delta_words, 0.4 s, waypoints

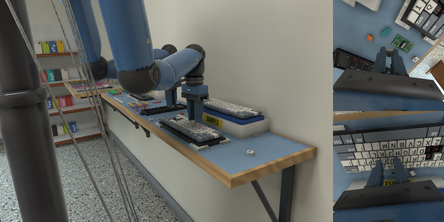R 90 261 851, 0 100 0, -55 0 84, 28. L 9 257 1077, 0 100 0, -72 0 -69, 17. Base. Camera 319, -1 26 97, 100 6 0

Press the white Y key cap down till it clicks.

R right 35 up 7 near 53 ccw 30 L right 4 up 3 near 39 cw 27 close 3 B500500500
